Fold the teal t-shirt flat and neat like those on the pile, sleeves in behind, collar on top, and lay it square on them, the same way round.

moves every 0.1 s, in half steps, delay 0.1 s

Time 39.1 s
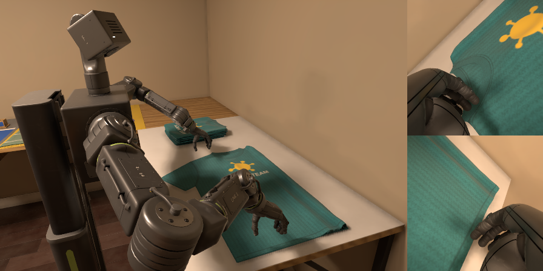C522 R536635397499600500595501531053t513506604i518572605m503572605r489573602l477574592e478571325 L490635542501600499405500469053t513494604i517428605m503428605r489427602l476426592e406560567

R490554499e505516507 L488552497
R492548497e505514507 L490546497
R492540499 L490538497
R494526499 L492526497
hold
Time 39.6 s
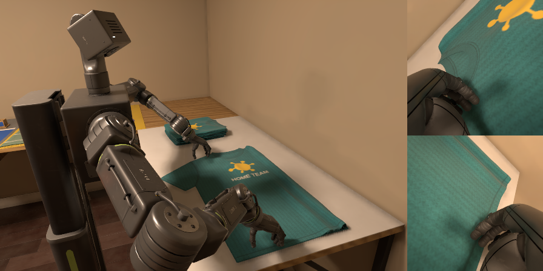C522 R535644397499600500595501531053t513506604i518572605m503572605r489573602l477574592e479574326 L489644542499600500405500469053t513494604i517428605m503428605r489427602l476426592e409563567

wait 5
R498500500 L498500500
R498502498 L498502500
R498506498 L498504500
R498506500 L500506500
R498506500
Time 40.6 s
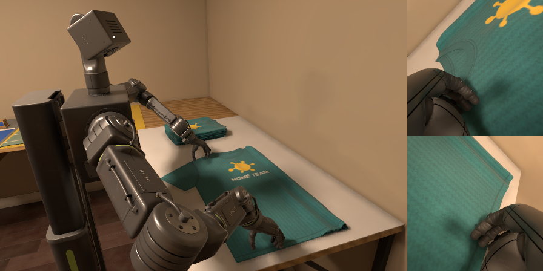C522 R534646397499600500595500531053t513506604i518572605m503572605r489573602l477574592e479575326 L488646542500600500405500469053t513494604i517428605m503428605r489427602l476426592e410563567

R498506500 L498506498
R498506500 L498506498
R498508500 L498506500
Rm500501500 L498506500
L498506500
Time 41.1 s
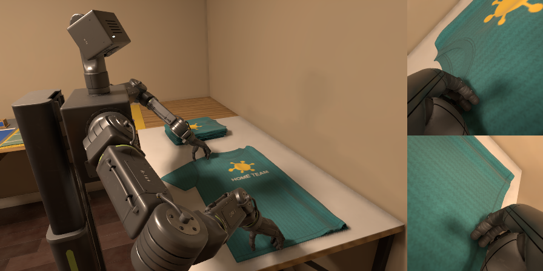C522 R534647397500600500595500531053t513506604i518572605m503572605r489573602l477574592e480576326 L488648541500600500405500469053t513494604i517428605m503427605r489427602l476426592e411564567

R498506500500500500500 Li501500500
Lt500500501m500501501
hold
Ri500499500
Rm500501501 Lm501501501
Rt500501501 Li500501501
L498506500
hold
Lm500501500r500502500l500502500
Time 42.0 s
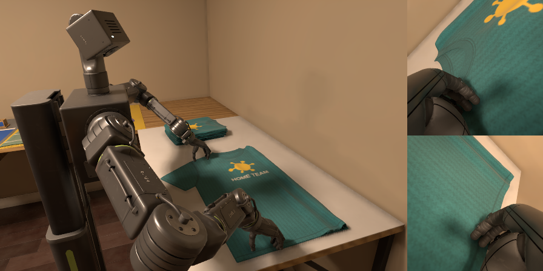C522 R534648397500600500595499530053t513506605i518572605m503572605r489573602l477574592e480576326 L488648542500600501405500469053t513493605i518428606m504428605r489427602l476426592e411564567

Ri500499500m500500501r500498500l500498500 Lt500495500i500502500m500502500r500506500l500506500
Rt500506500i500496500m500498500r500494500l500494500 Lt501489499i500506499m500503499
Rt501517498i500490499m500495499l500494500 Lt501478497i500511499m500506499
Rt502528495i500485499m500492499 Lt502469492i500518497m500510498r500504500l500503500
Rt503531492i500483498m500489499r500495500l500496500 L498504500t502472492i500518497m500512499r500507500l500506500
R498504498t502525491i499483496m500488498r500491500l500492500 Lt502481493i500517497m500512499r500509500l500509500
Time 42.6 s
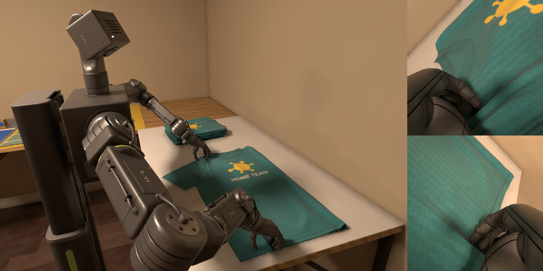C522 R534648397500600500595500530033t513519604i518564605m503567604r489567602l477568592e480576327 L488648541500600500405500469026t513474602i518437605m504434604r490434602l476432592e411564567

Rt501516493i499484496m500488498r500489500l500489500 Lt501489496i499512497m500510499r500510500l500510500
R496504498t501509497i500487497m500490499r500489500l500490500 L496504500t501491497i499512497m500508499r500508500l501508500
Rt501508497l500493500 Lt501489496i499513497m500508499r500507500l501506500
Rt501511495i500487496m501493499r500494500l500494500 Lt501488495m500507499r500505500l500505500
R498506500t501513495i499486496m501493499r500495500l500495500 Lt501487493i500515495m500508498r500504500l500504500
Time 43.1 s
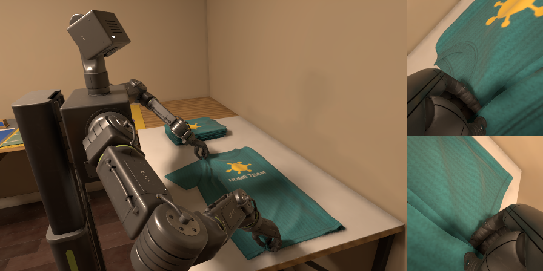C522 R534648396500600500595500530002t515538599i518552604m503553603r489553602l477555592e479576326 L489648541500600500405500469003t514462600i517446604m504446604r490447602l477445592e411564567

Rt501513494m500493498l500496500 Lt501486493i500516495m500509498r500504500l500504500
Rt501514494i499485495m500493498r500497500l500497500 Lt501485493
Rt501516492i500484494m500492497r500497500l500497500 Lr500503500l500502500
Ri500484494r500497500 Lt502483492i500517494m501509497r500503500l500502500
Rm501492497 Lt502483491l500502500
Rl500499500 L498506502t501482491i499518494l500502500
